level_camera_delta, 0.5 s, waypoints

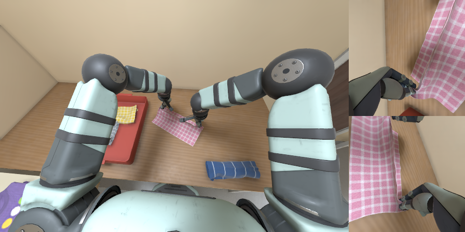R 136 558 324, 22 92 -33, 7 33 94, 0, tips 13 38 105, 21 44 106, 4 40 105, -8 36 47. L -75 560 458, -50 87 -7, -53 -36 -77, 0, tips 14 -35 105, 23 -40 105, 6 -39 106, -8 -36 47. Base. Head 5 55. Camera 637, 0 82 57, 100 0 0

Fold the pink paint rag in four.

R508530511t502525490i495487495m501492495r500499501 L507528511500500500500t502478490i494510495m498510493r500500500 B500500500
